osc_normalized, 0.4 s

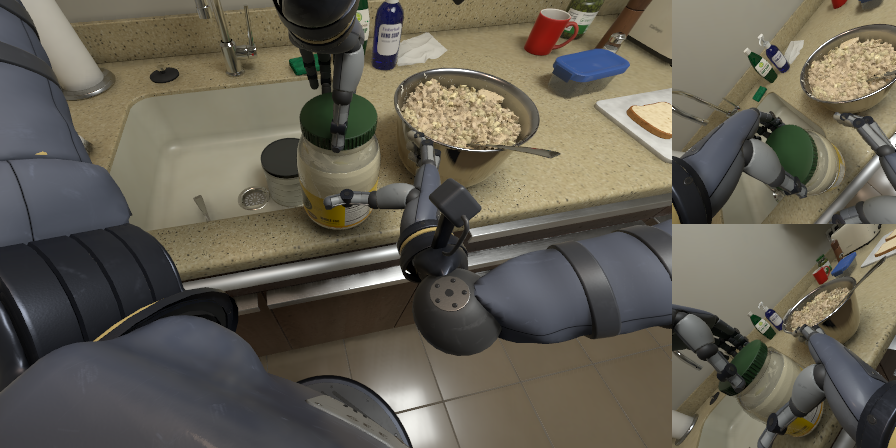R 383 168 1060, 20 95 -22, 98 -21 0, 96, tips 15 -36 106, 21 130 107, 4 130 108, -13 131 105, -30 123 85. L 397 219 1114, 0 0 -100, -89 -45 0, 93, tips 15 10 124, 21 -97 125, 4 -98 126, -12 -93 122, -28 -90 109. Camera 112 41 1345, 48 31 -82, 55 -83 0

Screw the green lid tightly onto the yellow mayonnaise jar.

[0.000, 0.000, 0.000, 0.000, 0.000, 0.000, -1.00, 0.000, 0.000, 0.000, 0.000, 0.000, 0.000, 0.000, 0.000, 0.000, 0.000, 0.000, 0.000, 0.000, 0.000, 0.000, -0.036, -0.072, -0.001, -0.004, 0.000, 0.431, -0.62, 0.000, 0.000, 0.000, 0.000, 0.000, 0.000, 0.000, 0.000, 0.000, 0.000, 0.000, 0.000, 0.000, 0.000, 0.000]
